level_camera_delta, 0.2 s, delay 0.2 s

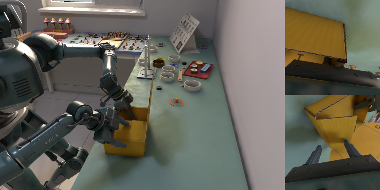R -68 545 636, 58 72 37, 8 -51 86, 73. L -42 632 863, 51 86 -5, 11 0 99, 9. Base. Camera 1415, 0 51 86, 100 0 0

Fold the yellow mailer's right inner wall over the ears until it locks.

R504534519491500501516 L500513500500499497497 B500500500
